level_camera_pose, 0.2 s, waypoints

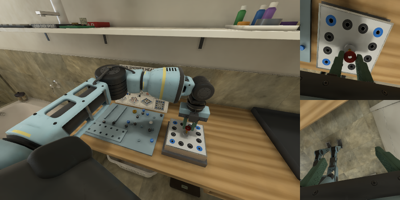R 447 202 -101, 0 100 0, 85 0 -53, 110. L 181 393 326, 0 100 0, 96 0 -29, 27. Base. Head 32 36. Camera 518, 0 59 81, 100 0 0
R612551225500600500585500447110 L545598332500600500596500471027 B500500500 E500500

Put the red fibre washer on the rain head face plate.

L545600332500600500596500471024
